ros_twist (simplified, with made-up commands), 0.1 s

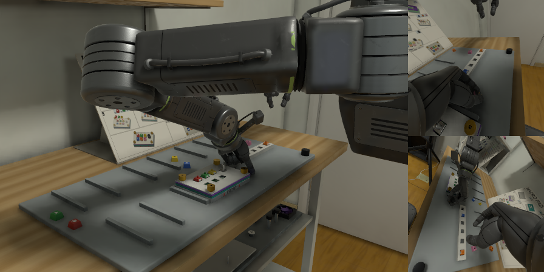R 390 -212 154, -1 0 -100, 51 86 0, 12, tips 13 22 104, 13 57 106, 5 36 62, -9 34 55, -18 33 50. L 369 -57 25, -40 -34 -85, -68 73 3, 1, tips 13 -31 104, 13 -53 106, 5 -37 57, -9 -35 51, -18 -33 46. Base. Camera -41 673 361, 58 -76 -30, -79 -61 3

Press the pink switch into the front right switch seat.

right_twist: {linear: {x: 0.000, y: 0.000, z: 0.000}, angular: {x: 0.00, y: 0.00, z: 0.00}}
right_gripper: {position: 0.012}
right_thumb: {thumb_x: 0.000, thumb_y: 0.000, thumb_z: 0.000}
right_index: {index_x: 0.000, index_y: 0.000, index_z: 0.000}
right_middle: {middle_x: 0.000, middle_y: 0.000, middle_z: 0.000}
right_ring: {ring_x: 0.000, ring_y: 0.000, ring_z: 0.000}
right_little: {little_x: 0.000, little_y: 0.000, little_z: 0.000}
left_twist: {linear: {x: -0.001, y: -0.003, z: 0.110}, angular: {x: 0.01, y: -0.06, z: 0.00}}
left_gripper: {position: 0.000}
left_thumb: {thumb_x: 0.007, thumb_y: 0.013, thumb_z: 0.008}
left_index: {index_x: 0.002, index_y: -0.015, index_z: 0.009}
left_middle: {middle_x: 0.000, middle_y: 0.000, middle_z: 0.000}
left_ring: {ring_x: 0.000, ring_y: 0.000, ring_z: 0.000}
left_little: {little_x: -0.004, little_y: -0.010, little_z: -0.009}
cmd_vel: {linear: {x: 0.000, y: 0.000}, angular: {z: 0.00}}
